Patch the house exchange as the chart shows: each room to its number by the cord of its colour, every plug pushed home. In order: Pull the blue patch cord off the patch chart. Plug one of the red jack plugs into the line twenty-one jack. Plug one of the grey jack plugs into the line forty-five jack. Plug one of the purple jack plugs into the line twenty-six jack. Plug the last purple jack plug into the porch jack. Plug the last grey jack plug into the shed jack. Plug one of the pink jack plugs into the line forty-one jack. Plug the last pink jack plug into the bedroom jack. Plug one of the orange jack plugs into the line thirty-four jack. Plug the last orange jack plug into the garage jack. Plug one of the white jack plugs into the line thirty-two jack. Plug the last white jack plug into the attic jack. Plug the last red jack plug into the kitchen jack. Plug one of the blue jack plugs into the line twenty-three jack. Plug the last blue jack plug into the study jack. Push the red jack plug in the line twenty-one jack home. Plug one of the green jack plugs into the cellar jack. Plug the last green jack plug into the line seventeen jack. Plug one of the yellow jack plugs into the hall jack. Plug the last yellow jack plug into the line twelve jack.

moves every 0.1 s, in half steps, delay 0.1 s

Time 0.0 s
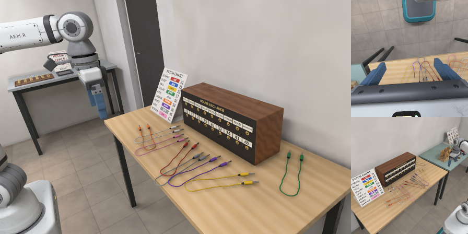C525 R439569411501600500450501587110e346522404

hold
B502500500
B508500500
B516500500
B524500500
B532500500
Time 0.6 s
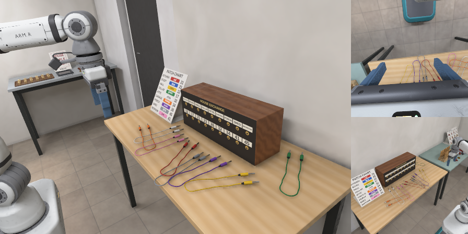C525 R443569413501600500450501587110e349522405

B539500500
B544500500
B549500500
B553500500
B555500500
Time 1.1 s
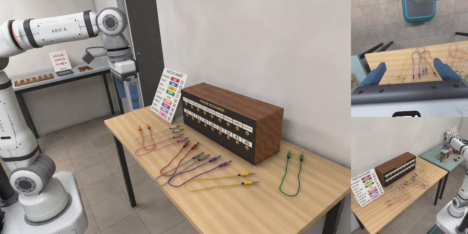C525 R462569424501600500450501587110e366522416

B556500500
B556500500
B554500500
B551500500
B547500500
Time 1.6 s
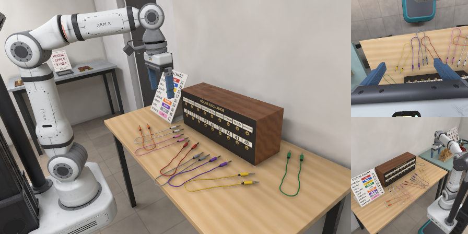C525 R489569440501600500450501587110e396522432

B541500500
B534500500
B527500500
B520500500
B511500500
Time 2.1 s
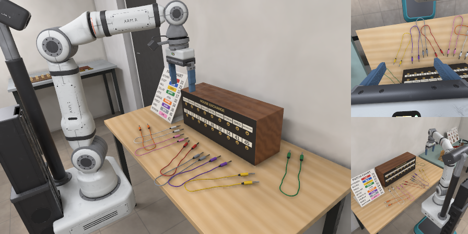C525 R502569448501600499450501587110e408522440

hold
hold
hold
hold
hold
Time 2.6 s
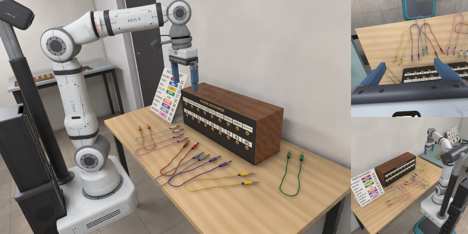C525 R504569449501600500450501587110e411522441

hold
R505502513501492498460
R511506530503484497460
R518510549505476495460
R525512560506468490460
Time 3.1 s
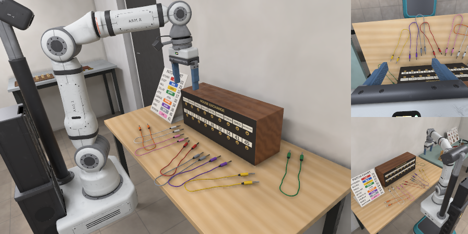C525 R506570454503600502442500581092e412522441

R526512568507464488460
R527512572507464488460
R527514572507464488460
R527514572507462488460
R527512572507462488500
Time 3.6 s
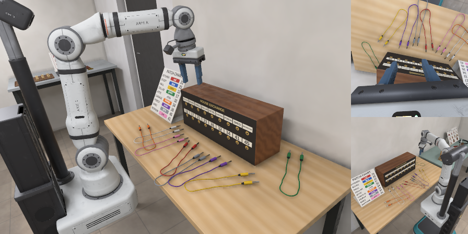C525 R512574473511599510419503558047e416523443

R527512572507464488500
R527514572507464488500
R527514572507462488500
R527514570507462486500
R527514572507464488500
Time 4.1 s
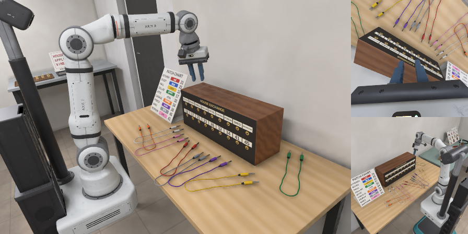C525 R519578492516597520405510528025e422523446

R527512572507464488500
R529512571507464488500
R527514572509464486500
R527512572509464486500
R527514572509464486500
